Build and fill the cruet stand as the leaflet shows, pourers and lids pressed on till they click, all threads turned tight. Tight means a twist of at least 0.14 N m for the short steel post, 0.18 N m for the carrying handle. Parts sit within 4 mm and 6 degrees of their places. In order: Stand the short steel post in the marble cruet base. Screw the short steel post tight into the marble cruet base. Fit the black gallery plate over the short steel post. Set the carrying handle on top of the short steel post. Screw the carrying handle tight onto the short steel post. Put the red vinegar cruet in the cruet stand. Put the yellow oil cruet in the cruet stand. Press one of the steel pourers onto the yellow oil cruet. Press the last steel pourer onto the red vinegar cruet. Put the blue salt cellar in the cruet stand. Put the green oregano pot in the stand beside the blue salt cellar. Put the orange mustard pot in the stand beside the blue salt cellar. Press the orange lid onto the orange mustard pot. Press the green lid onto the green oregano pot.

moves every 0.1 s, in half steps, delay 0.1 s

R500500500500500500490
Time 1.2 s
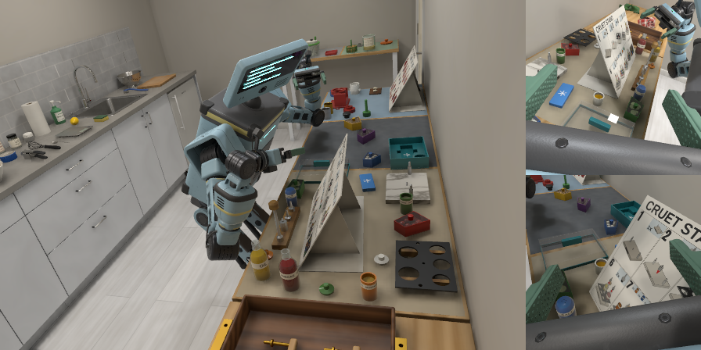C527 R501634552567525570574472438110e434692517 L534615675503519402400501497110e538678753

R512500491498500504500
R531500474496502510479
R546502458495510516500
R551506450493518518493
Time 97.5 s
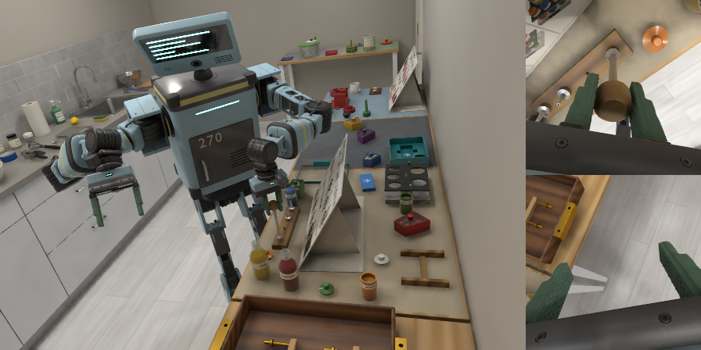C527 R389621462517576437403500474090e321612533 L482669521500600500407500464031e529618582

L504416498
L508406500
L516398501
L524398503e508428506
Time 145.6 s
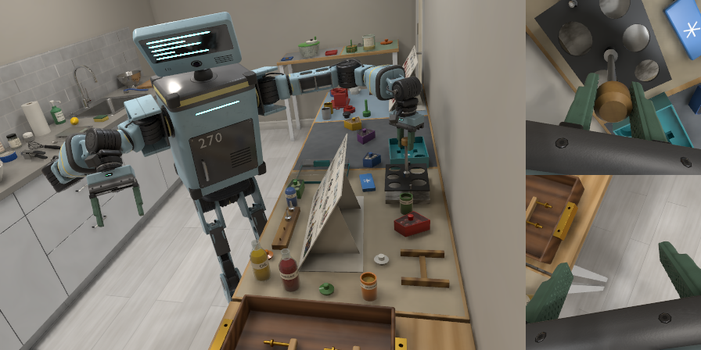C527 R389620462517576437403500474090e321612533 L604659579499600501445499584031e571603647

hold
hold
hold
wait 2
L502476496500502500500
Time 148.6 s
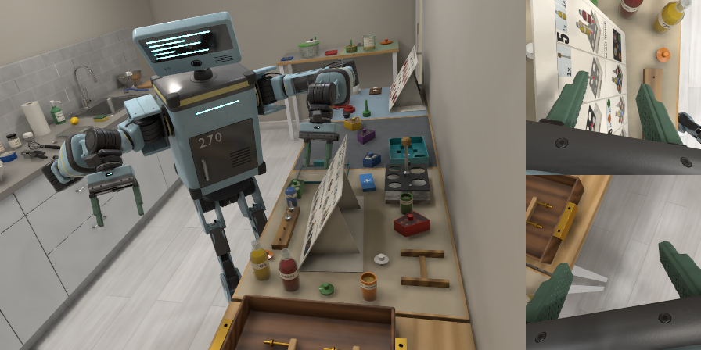C527 R389620462517576437403500474090e321612534 L515635514478584451408499539051e557595609

L431540431482474503500
L435546431482474503500
L439550431482474503500
L443556431486476501500
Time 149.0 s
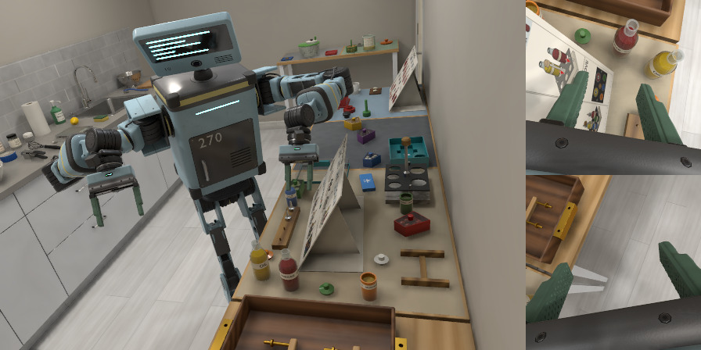C527 R389620462516576437403500474090e321612533 L500645499486577437402499520051e548600596

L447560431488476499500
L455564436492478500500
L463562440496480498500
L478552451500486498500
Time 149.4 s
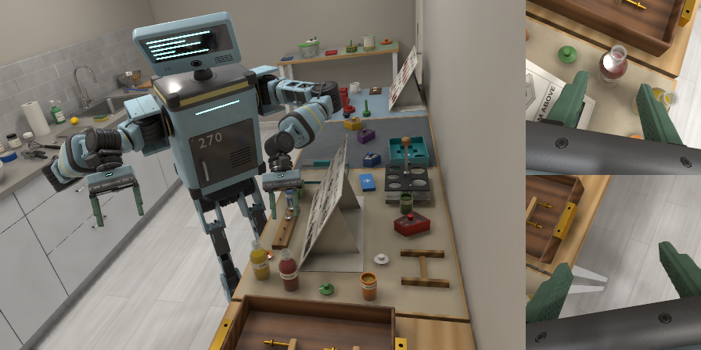C527 R389620462516576437403500474090e321612533 L489657485496572431400499505051e533609584

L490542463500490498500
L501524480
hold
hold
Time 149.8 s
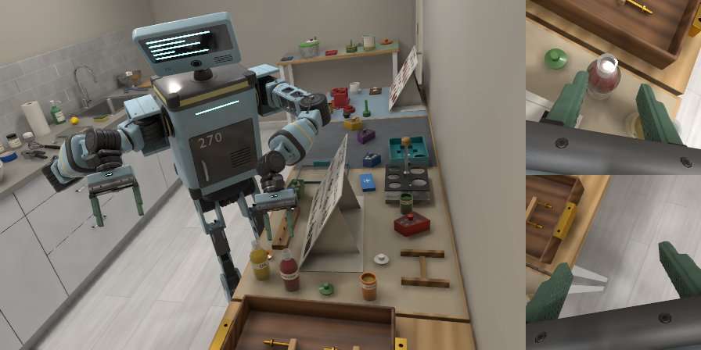C527 R389620462517576437403500474090e321612533 L487665479501572431400500499051e527612580

hold
L523502487498500500500
L543502476496500500500e508500502
L549502476498498500500e506498502
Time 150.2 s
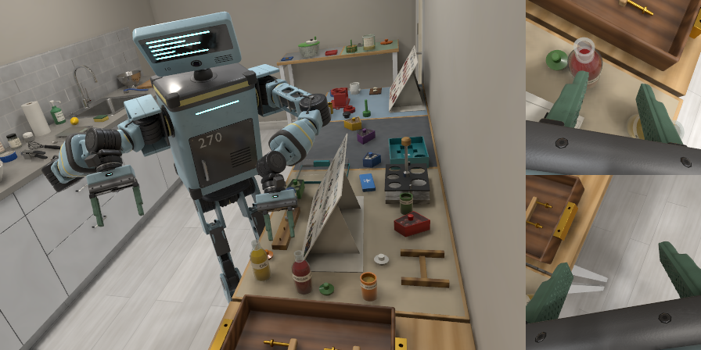C527 R389620462517576437403500474090e321612533 L490665477501571430400500499051e528613580

L541500482502498500500
L525496489
L508500496502500500500
hold
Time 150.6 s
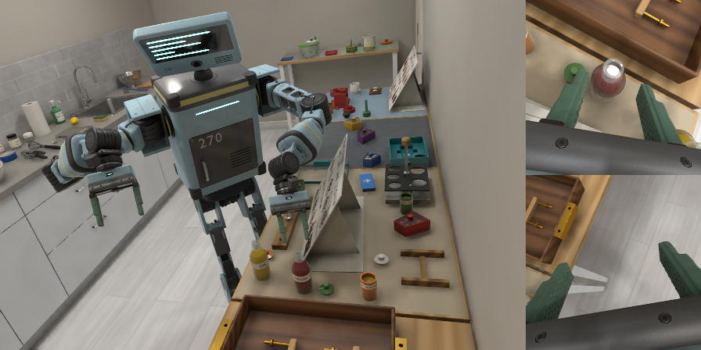C527 R389620462517576437403500474090e321612533 L497665474501572430400500498051e528613580

hold
L499510486
L499520474
L498530468
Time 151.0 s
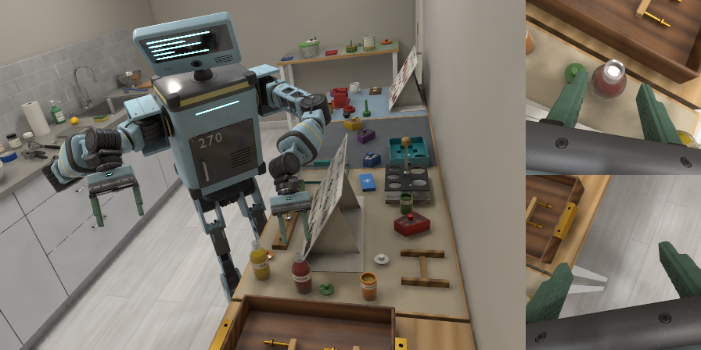C527 R389620462517576437403500474090e321612533 L497666472501572431400500498051e525614579

L500530468
L499526474
L501518482
L500510492
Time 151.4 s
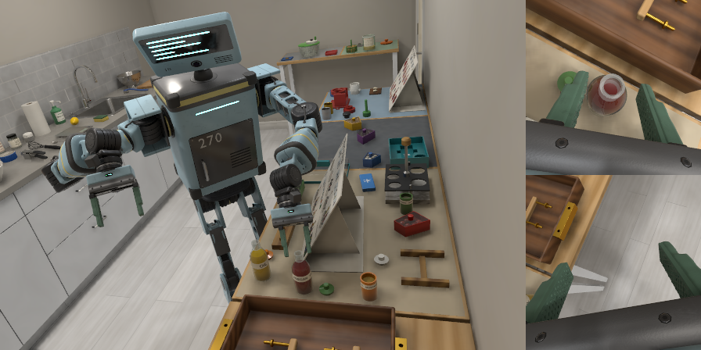C527 R389621462516576437403500474090e321612533 L497672466501572431400500498051e517619576

hold
L502500500
L502500500500500500465
hold
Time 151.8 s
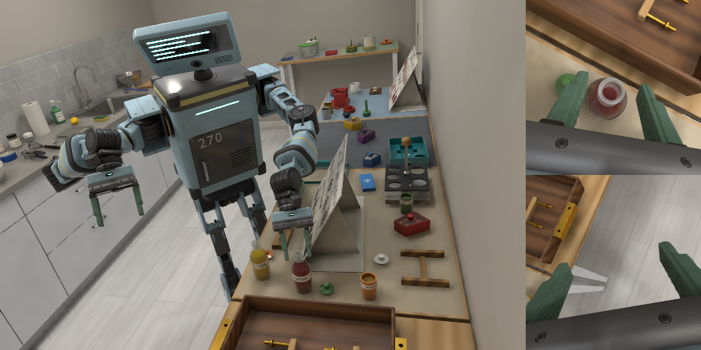C527 R389620462517576437403500474090e321612533 L497673465502572431400500498051e516619576

hold
hold
hold
hold
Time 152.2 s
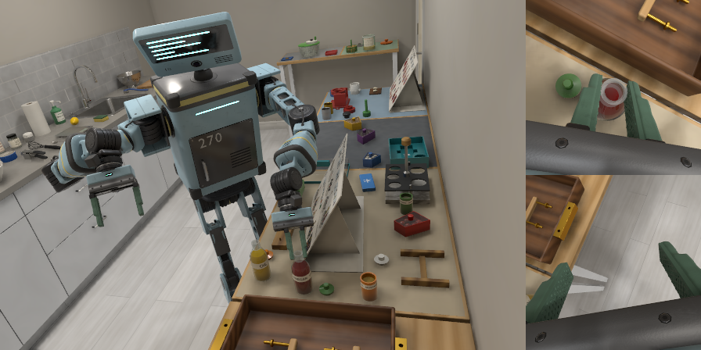C527 R389620462517576437403500474090e321612533 L497673465502572431400500498024e516619576

L500500500500500500491
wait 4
L500472500500498500500
L502442500500494500500
L506412500500488500500
L508402506500482500500
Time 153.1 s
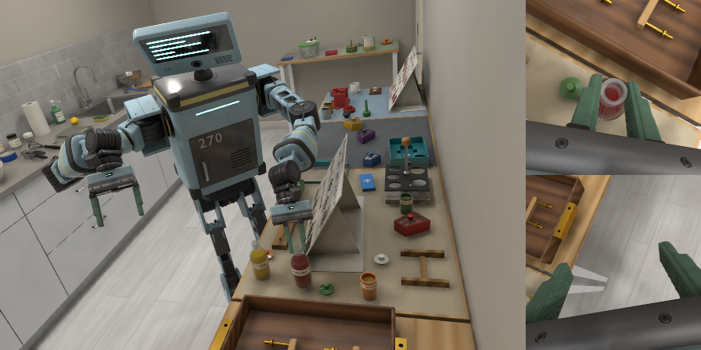C527 R389620462517576437403500474090e321612533 L498662465505572431400500493024e518613576

L513396511498478500500
L519396515498476498500
L525398519500476498500
L529398523500474500500
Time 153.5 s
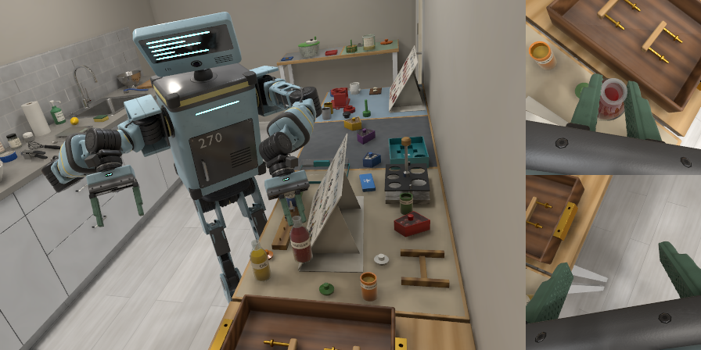C527 R389620462517576437403500474090e321612533 L501640468517572433403500476024e520600577

L533400528500474500500e509436514
L538404532500472500500e509438516
L546408538500472500500e515444521
L550414545500472500500e519448523
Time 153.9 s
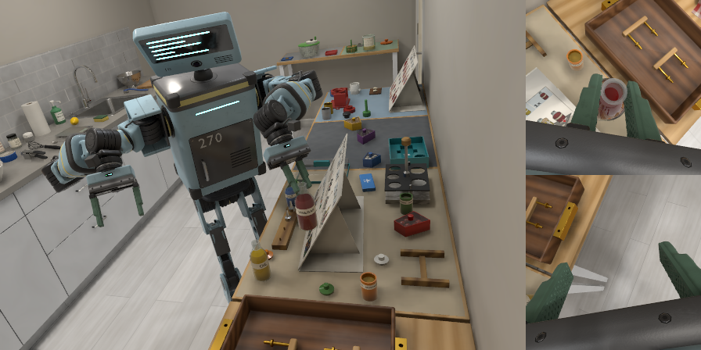C527 R389621462517576437403500474090e321613533 L509620476530572437410500457024e523588580

L556420551500470500500
L561428555500470498500
L567434559500470498500
L571444564500468500500
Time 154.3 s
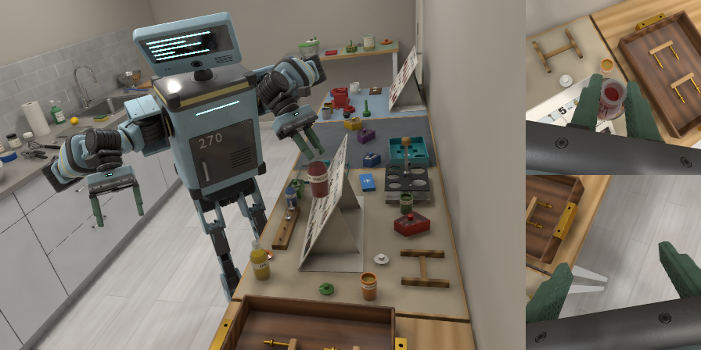C527 R389620462517576437403500474090e321613533 L522604487543572446421500438024e528578587

L577456566500468500500
L581468570500468498500
L583480572500468498500
L582490574500468500500
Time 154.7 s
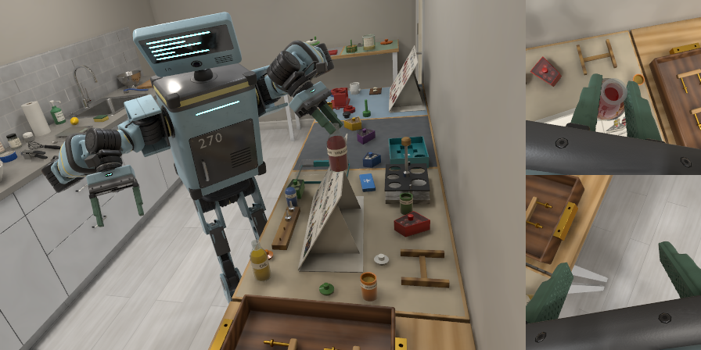C527 R389620462517576437403500474090e321613533 L539597502555572457438500421024e537573595

L582502574500468500500
L583512572500468500500
L581520570500470500500
L581526570500470500500e540508546
